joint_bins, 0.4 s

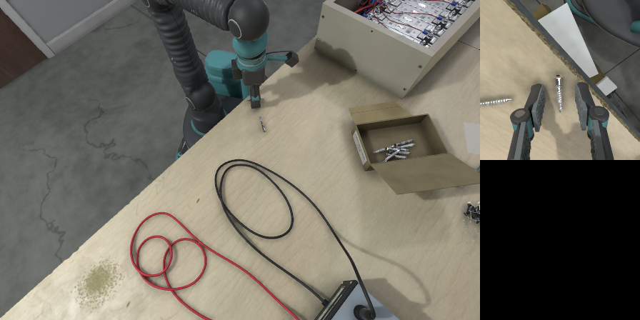R joints -62 -11 93 0 98 127, 215 298 18, -1 0 -100, -90 -43 1, 33. Torso joints 84. Camera 648 471 592, -38 -23 -90, -34 94 -10

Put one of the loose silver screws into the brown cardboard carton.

128 128 129 128 127 128 89 128
